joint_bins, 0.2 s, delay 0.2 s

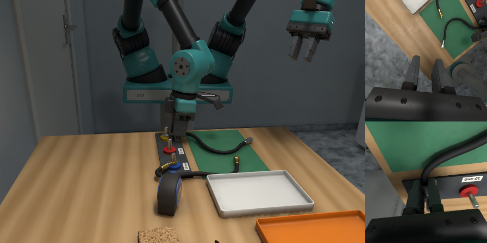R joints -23 56 99 -39 43 -44, 640 -20 28, 2 -13 -99, 99 17 0, 11. L joints -3 30 89 -4 44 -41, 694 279 257, 30 -29 -91, -69 -72 0, 24. Camera 1470 -59 387, -93 6 -37, 5 100 2

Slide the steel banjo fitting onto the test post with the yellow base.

128 128 128 128 128 128 71 128 128 128 128 128 128 66
